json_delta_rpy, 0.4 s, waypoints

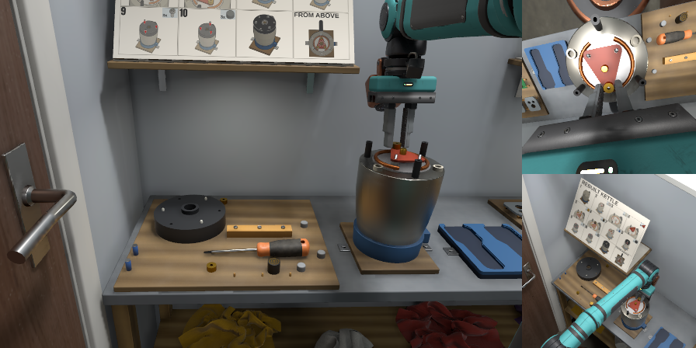R 506 96 224, -16 -6 -99, -34 94 0, 22. Base. Camera -226 185 451, 89 22 -41, 25 -97 3

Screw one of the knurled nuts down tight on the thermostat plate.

{"arm": {"position": {"x": 0.2, "y": 0.0, "z": -0.2}, "rotation": {"roll": 0.4, "pitch": 0.2, "yaw": 6.1}, "grip": 0.08}}
